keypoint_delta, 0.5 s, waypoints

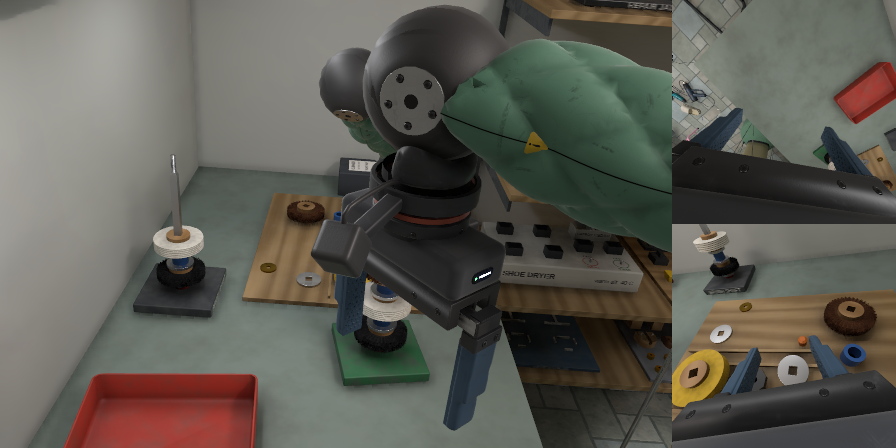R 83 680 1306, -84 54 -10, -15 -6 99, 68. L 67 302 349, 0 100 0, -61 0 79, 110. Base. Camera 777, 3 48 88, 100 -6 0

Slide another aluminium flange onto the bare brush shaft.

R505561507499498498499501498 L500500500500500500500500500 B500500500
